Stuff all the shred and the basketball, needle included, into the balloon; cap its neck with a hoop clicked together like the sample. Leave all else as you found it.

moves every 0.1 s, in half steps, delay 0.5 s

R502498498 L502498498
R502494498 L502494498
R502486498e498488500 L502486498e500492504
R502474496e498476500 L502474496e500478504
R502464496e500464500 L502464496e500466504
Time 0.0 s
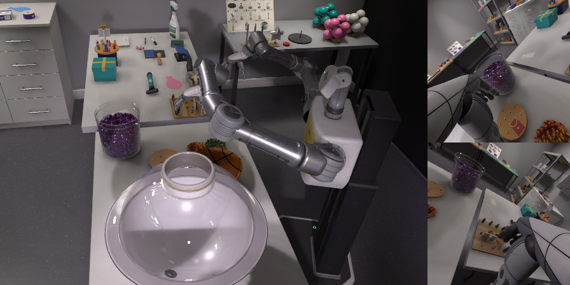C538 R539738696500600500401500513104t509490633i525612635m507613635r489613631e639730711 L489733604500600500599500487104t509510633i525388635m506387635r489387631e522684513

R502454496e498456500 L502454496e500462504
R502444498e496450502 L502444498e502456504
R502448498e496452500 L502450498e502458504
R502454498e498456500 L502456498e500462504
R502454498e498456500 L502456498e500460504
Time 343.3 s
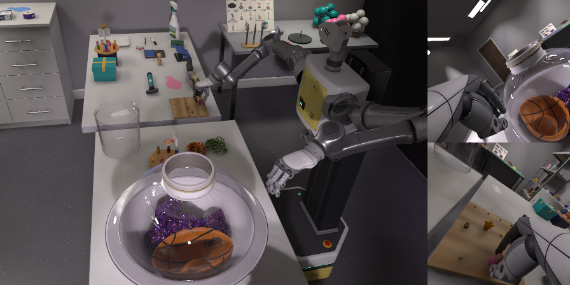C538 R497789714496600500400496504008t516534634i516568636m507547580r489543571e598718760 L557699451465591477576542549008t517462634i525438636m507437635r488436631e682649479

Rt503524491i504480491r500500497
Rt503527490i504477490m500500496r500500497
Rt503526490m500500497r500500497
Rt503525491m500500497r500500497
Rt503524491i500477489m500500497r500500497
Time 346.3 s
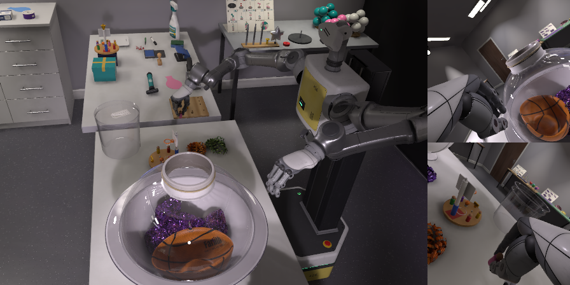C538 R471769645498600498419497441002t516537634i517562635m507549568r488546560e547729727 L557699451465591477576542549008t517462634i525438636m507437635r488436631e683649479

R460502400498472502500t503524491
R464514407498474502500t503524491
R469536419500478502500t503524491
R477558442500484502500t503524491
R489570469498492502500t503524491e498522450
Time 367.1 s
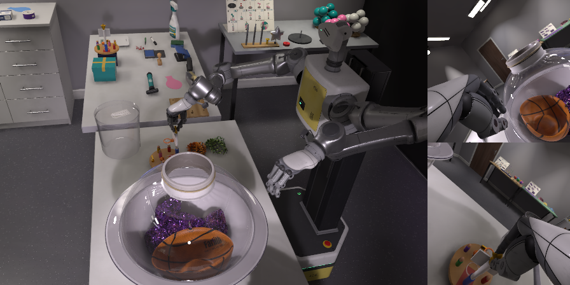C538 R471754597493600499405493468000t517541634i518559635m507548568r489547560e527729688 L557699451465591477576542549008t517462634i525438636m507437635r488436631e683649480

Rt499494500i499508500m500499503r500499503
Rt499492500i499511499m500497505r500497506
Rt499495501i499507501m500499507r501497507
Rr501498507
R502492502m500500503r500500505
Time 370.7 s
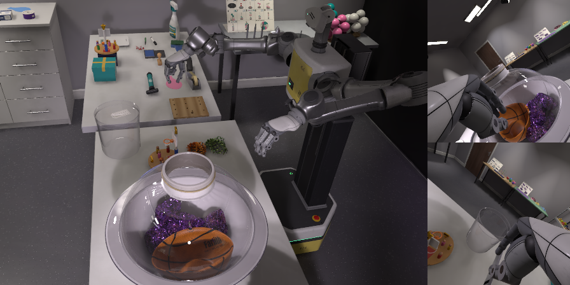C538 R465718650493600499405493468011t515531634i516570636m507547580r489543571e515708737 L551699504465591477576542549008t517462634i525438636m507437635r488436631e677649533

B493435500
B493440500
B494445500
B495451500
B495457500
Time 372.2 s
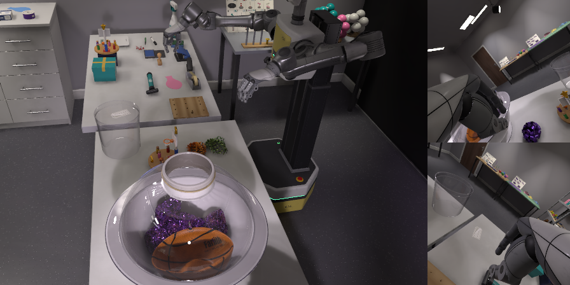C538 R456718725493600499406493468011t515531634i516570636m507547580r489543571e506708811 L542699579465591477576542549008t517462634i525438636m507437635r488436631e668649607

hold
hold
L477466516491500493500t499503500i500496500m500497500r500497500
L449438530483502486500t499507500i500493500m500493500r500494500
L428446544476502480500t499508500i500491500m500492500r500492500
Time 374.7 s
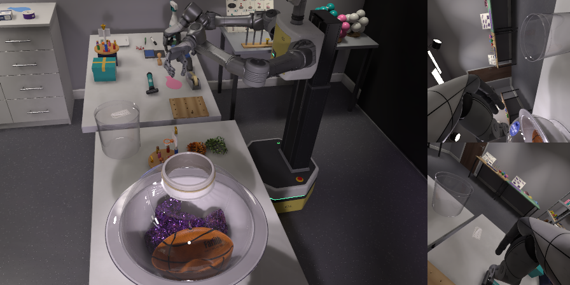C538 R456718725493600499406493468011t515531634i516570636m507547580r489543571e506708811 L469697617518542411598504521025t515470634i525428636m507428635r488428631e554688615

L502612500
L502612500
L502612500
L502606500
L504598500
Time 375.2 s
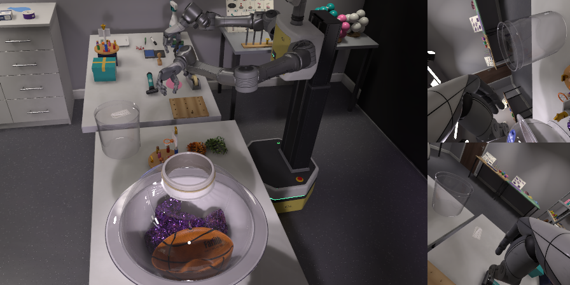C538 R456718724493600499406493468011t515531634i516570636m507547580r489543571e506708811 L463725620519534408598500520025t515470634i525428636m507428635r488428631e549701621

L504576502
L504550502
L502526500
hold
hold
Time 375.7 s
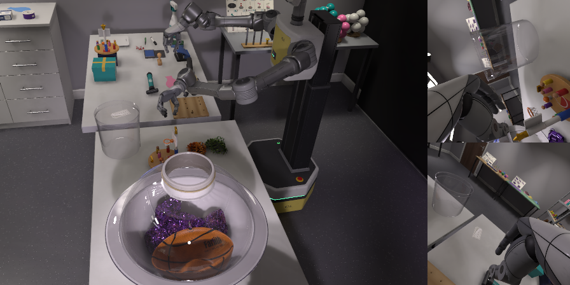C538 R456718725493600499406493468011t515531634i516570636m507547580r489543571e506708811 L463754620519534408598500520025t515470634i525428636m507428635r488428631e550718624

hold
hold
hold
hold
L502496502
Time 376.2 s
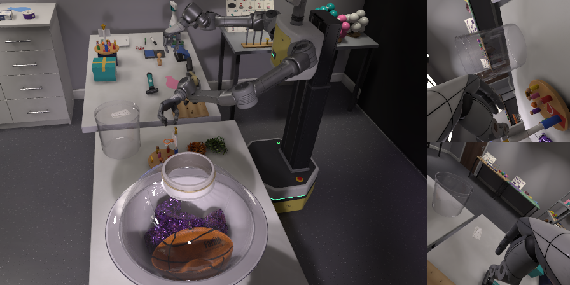C538 R456718725493600499406493468011t515531634i516570636m507547580r489543571e506708811 L463761620518534408598500520025t515470634i525428636m507428635r488428631e550722625

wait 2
L504500496t500499500i500501500m500501500
L508506477500498500500t500497500i500502500r500502500
L512514455t501493498i500504499m500502499
L513518445500498500500t500499500i500501500m500501500
L512518449500498500500m500501500
L512514457
L511512463
L508508473
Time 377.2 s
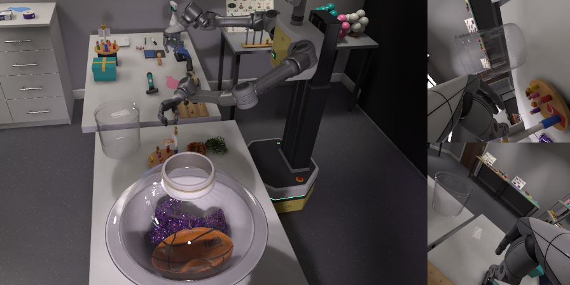C538 R456718725493600499406493468011t515531634i516570636m507547580r489543571e506708811 L464762617519534408598500520023t515468634i525430636m507429635r488429631e552723623

L505504484
hold
hold
hold
Lt501497500i500504500m500503500r500503500
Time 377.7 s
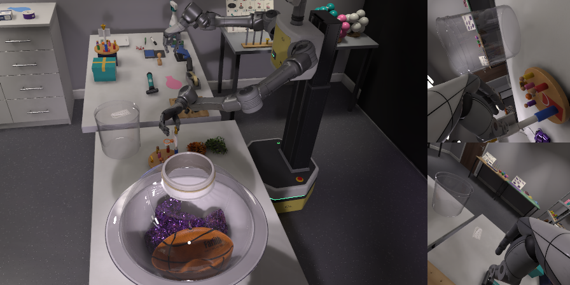C538 R456718724493600499406493468011t515531634i516570636m507547580r489543571e506708811 L466767605520534408598500521021t516468634i525430636m507430635r488430631e557724618

Lt501495500i500505500m500505500r500505500
Li500506500m500505500
Lt501496500i500506500m500505500r500505500
Lt501496500i500506500m500505500r500505500
Lt501496500i500506500m500505500r500505500
Lt501496500i500506500m500505500r500505500
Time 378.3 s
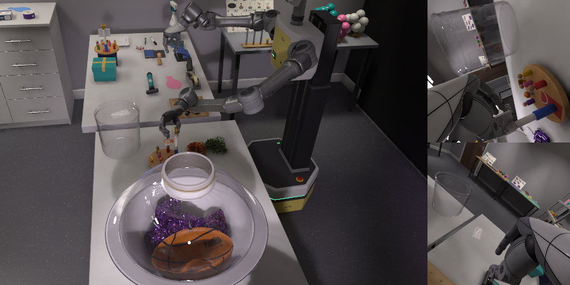C538 R456718724493600499406493468011t515531634i516570636m507547580r489543571e506708811 L466767604520534408598500521019t516467634i525432636m507432635r488431631e557724618

Lt500501500i500505500m500505500r500505500
L502498500t500499500i500502499m500501500r500505500
Lt501488496i499507497m500502498r500506500
Lt503477491i498511495m500504497
Lt503471487i497515493m499506496r500504498
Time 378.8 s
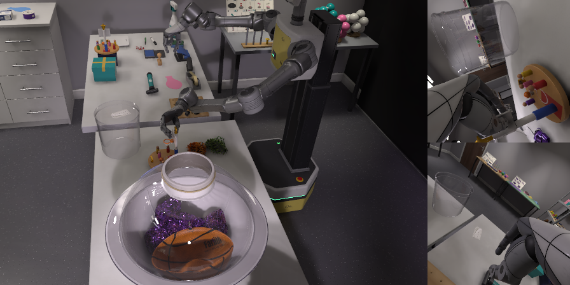C538 R456718724493600499406493468011t515531634i516570636m507547580r489543571e506708811 L466767604520534408598500521004t517461634i525441636m507440635r488439631e557724618

Lt503472488r501506497
Lt503473488i496515493m499506497
Lt503473488r500505498
Lt503473488m500505498
Lt503473488
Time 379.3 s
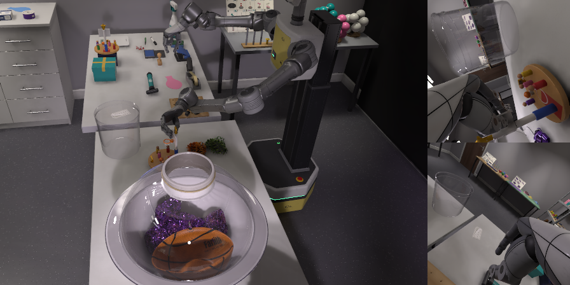C538 R456718724493600499406493468011t515531634i516570636m507547580r489543571e506708811 L466767603520534408598500521000t517458634i526444635m506443634r488444632e557724618

L502492500t503473488r500506497
L502484500t503473488
L502470500t503473488
L502456502t503473488r501506497e494476497
L502450504t503473488e494472497
L502452502t503473488
L502464502t503473488
L502474502t503473488
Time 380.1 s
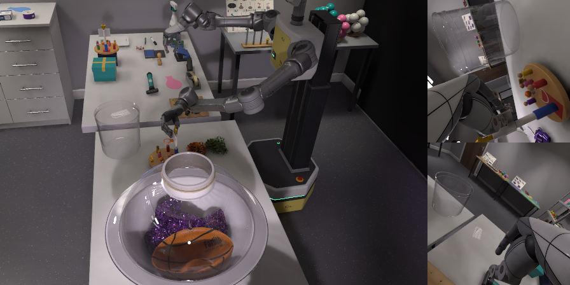C538 R456718724493600499406493468011t515531634i516570636m507547580r489543571e506708811 L466765603520534408598500521000t517458634i526444635m506443634r488444632e557723617

L502486502t503473488
Lt503473488
Lt503473488
Lt503473488
Lt503473488r500507496
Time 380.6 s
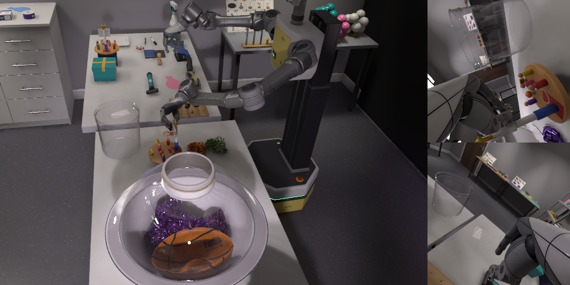C538 R456718724493600499406493468011t515531634i516570636m507547580r489543571e506708811 L466755603520535408598500521000t517458634i526444635m506443634r489444632e557717615

L504494500t503473488
L510466483498502500500t503473488
L518430459498504502500t503473488
L525408444498504502500t503473488
L525404442498504502500t503473488e538446457
L523404446498504502500t503473488e535444463
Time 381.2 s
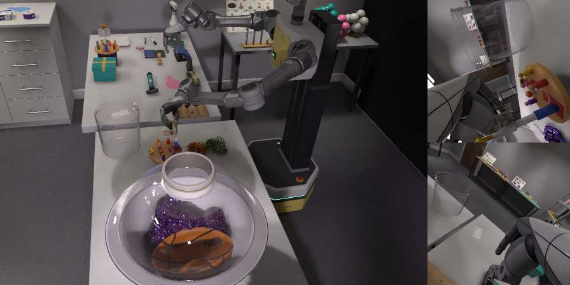C538 R456718724493600499406493468011t515531634i516570636m507547580r489543571e506708811 L466755603520535408598500521000t517458634i526444635m506443634r489444632e557717615

L523404446498504500500t503473488e535446467
L523406446498504500500t503474488e535448471
L525406444498504502500t503473488
L525404444t502474488
L525406446498504502500t502474489
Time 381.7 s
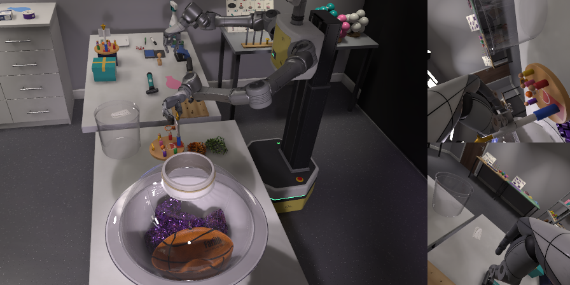C538 R456718724493600499406493468011t515531634i516570636m507547580r489543571e506708811 L470736591516534407598501518000t517458634i526444635m506443634r488443631e567705604

L523404446498504502500t502474489i495515493
L523404446498504502500t502474489
L523404446498506502500t502474488e533456489
L525404446t502474489i500515494e535454491
L525404446498504502500t502474489
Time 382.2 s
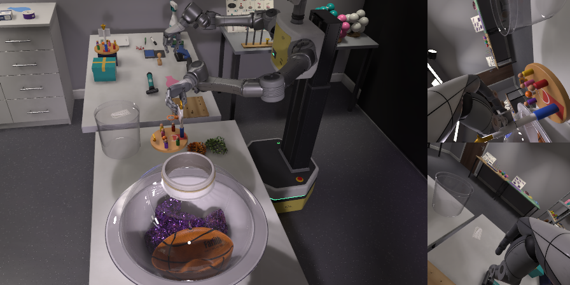C538 R456718724493600499406493468011t515531634i516570636m507547580r489543571e506707811 L476712576513533406599501514000t517458634i526444635m506443634r488443631e578692596

L523404446498506502500t502474489
L523406446498506502500t502474489
L525404446498504502500t501474489i498515493
L525404448498504502500t501474489m500506497
L525404448498506502500t501474489
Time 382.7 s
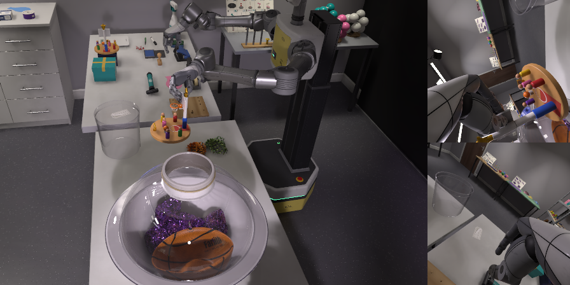C538 R456718724493600499406493468011t515531634i516570636m507547580r489543571e506708811 L481688561509532406599502510000t517458634i522443635m506443634r488444631e588680592

L525404448498506502500t501474488
L525406448498506502500t501474488
L522412450t501474489e493468513
L520420456498504502500t501474489
L517438469t501474489
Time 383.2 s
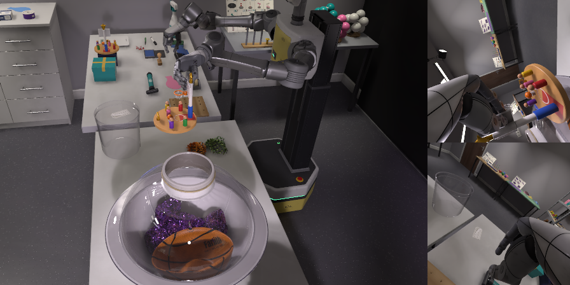C538 R456718724493600499406493468011t515531634i516570636m507547580r489543571e506708811 L487664546505531405600502506000t517458634i524444635m506443634r488444631e593672592

L512458483498502502500t501474489
L505478494t501474489
Lt501474489
Lt501474489
L504496504t501474489
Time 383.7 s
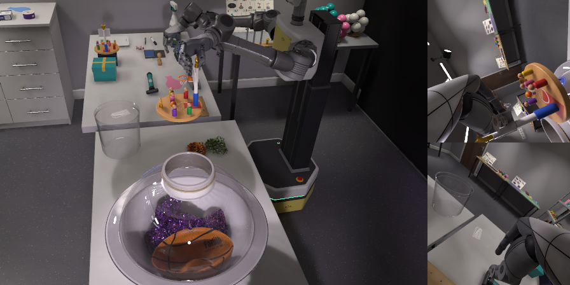C538 R456718724493600499406493468011t515531634i516570636m507547580r489543571e506708811 L492643532501531405600503502000t517458634i524444635m506443634r488444631e593664594

Lt501474489
Lt500474489
L503494506t500474489i497514494
L503494508t500474489
Lt500474489i498514494
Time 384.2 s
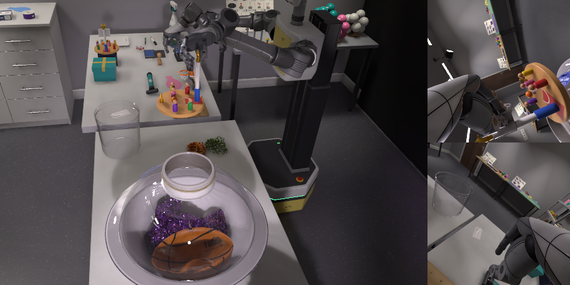C538 R456718724493600499406493468011t515531634i516570636m507547580r489543571e506708811 L492639530500531405600503501000t517458634i524444635m506443634r488444631e592664595

Lt500475489
Lt500475489
Lt500474489
Lt500474489
Lt500474489 B501506500
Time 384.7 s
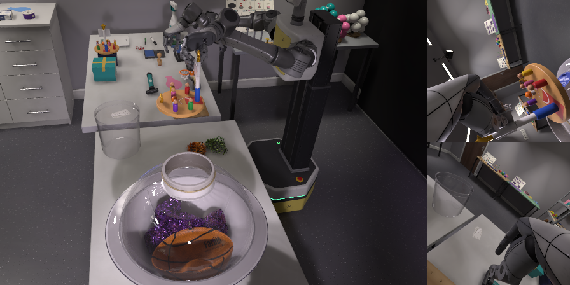C538 R456718724493600499406493468011t515531634i516570636m507547580r489543571e506708811 L492639530500531405600503501000t517458634i523443636m506443634r488444631e592664595

Lt500474489 B502517500
Lt500474489 B504530501
Lt500474489 B506541502
Lt500474489 B507550502
Lt500474489r500508496 B508557501
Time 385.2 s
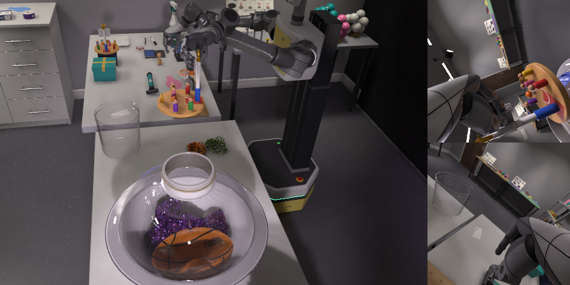C538 R456718724493600499406493468011t515531634i516570636m507547580r489543571e506708810 L492639530500531405600503501000t517458634i525444635m506443634r488444631e592664594

Lt500474489 B508562501
Lt500474489 B508563502
Lt500474489r501508496 B508562502
Lt500474489 B508558502
Lt499474489 B507552502
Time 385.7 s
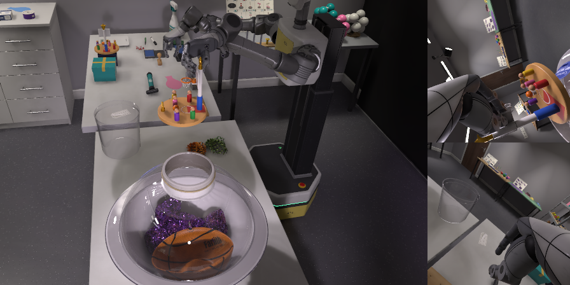C538 R458718704493600499406493467011t515531634i516570636m507547580r489543571e507708787 L495639510501531405600503502000t517458634i525444635m506443634r488444631e595664572

Lt499474489 B506544502
Lt499474489 B505533501
Lt499474489 B503520501
Lt499474489 B501508500
Lt499474489
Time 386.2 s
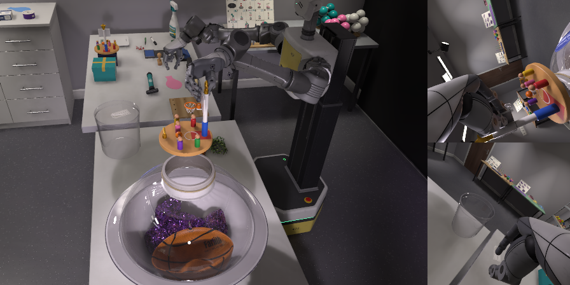C538 R461718670493600499406493467011t515531634i516570636m507547580r489543571e510708756 L500639476501531405600503502000t517458634i525444635m506443634r489444631e599663540

Lt499474489
Lt499474489
Lt499474489
Lt499474489
Lt499474489
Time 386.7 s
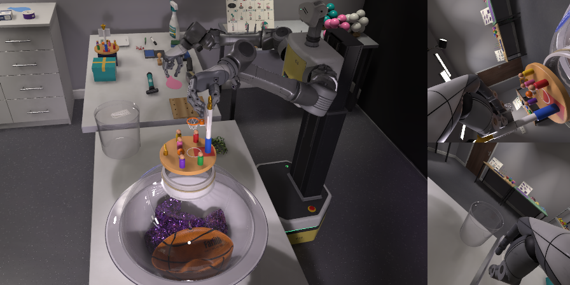C538 R462718658493600499406493467011t515531634i516570636m507547580r489543571e511708746 L501639464501531405600503502000t517459634i525444635m506443634r489444631e600663530

Lt499474489
Lt499474489
Lt499474489
Lt499474489
Lt499474489
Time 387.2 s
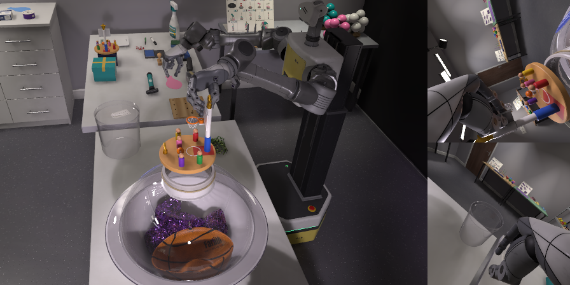C538 R462718658493600499406493467011t515531634i516570636m507547580r489543571e511708745 L501639464501531405600503503000t517458634i525444635m506443634r489444631e600664530

Lt499474489
Lt499474489
Lt499474489
Lt499474489
Lt499474489
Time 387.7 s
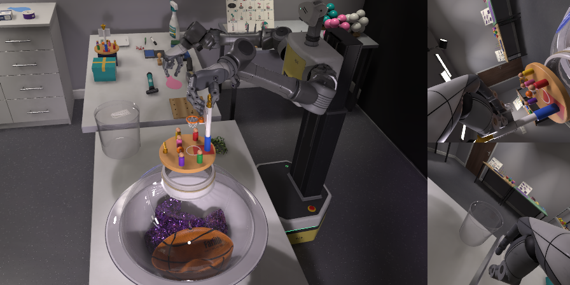C538 R462718658493600499406493467011t515531634i516570636m507547580r489543571e511708746 L501639464501531405600503502000t517458634i525444635m506443634r489444631e600664530

Lt499474489
L504500504t499475489
L505514506t499475489
L505528508t499475489
L507536507500500502500t499475489
L507536507t499474489i497513494
L505530506t499475489r500509495
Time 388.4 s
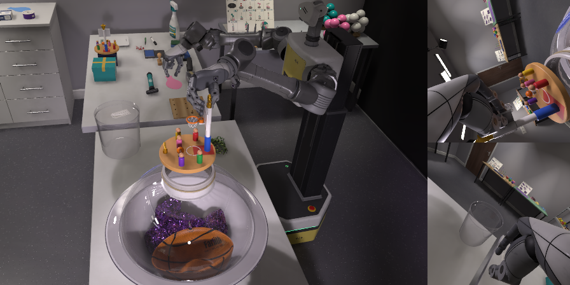C538 R462718658493600499406493467011t515531634i516570636m507547580r489543571e511708746 L501639464501531405600503502000t517458634i525444635m506443634r489444631e601664530

L503524506t499475489
L504522504t499474489
L502520504t499474489m500505497r500508496
L502518502t499474489
L502512502t499474489
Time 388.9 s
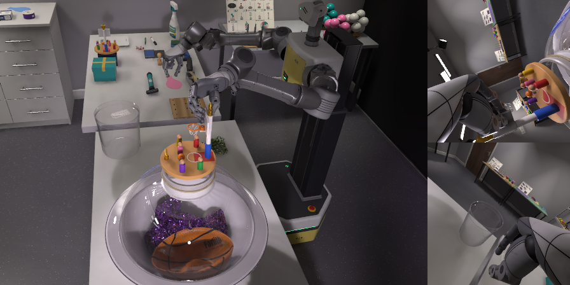C538 R462718658493600499406493467011t515531634i516570636m507547580r489543571e511708746 L502648465501531405600504502000t517459634i526444635m506443634r489444631e605668527

L504508504t499474489
L502510502t499474489
Lt499474489
Lt499474489
Lt499474489
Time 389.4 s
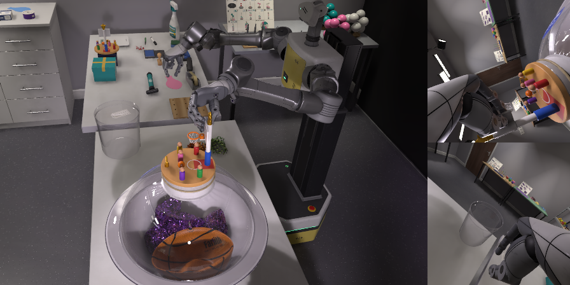C538 R462718658493600499406493467011t515531634i516570636m507547580r489543571e511708746 L502654465501531405600504502000t517459634i526445635m507444634r488444631e607670526

Lt499474489
Rt500498500i500502499 Lt499483494i497508497m500503499r501506497
Rt499495500i500505499 L500506502t500496499i499502499m500501500r500501499
Rt499492500i500509500 L500504502t500501500i501500500m500499500r500499500
Rt499490500i500511500 Li501499500
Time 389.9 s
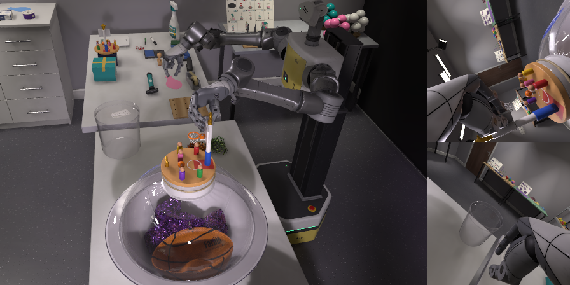C538 R463718658493600499406493467011t515531634i516570636m507547580r489543571e511708745 L502654466501530405600504502000t517459634i526445635m507444634r488444631e607670526

Rt498489500i500511500 Lm500499500r500499500
Rt498489500i500510500 L504498502t500500499i500499500m500499500
Ri500507500 Lt500503500i500496500m500496500r500496500
Lt499507499i500488499m500492500r500491500
Lt498510500i499486499m500489501r500488500
Lt498510500i499487500m500488501r500488500
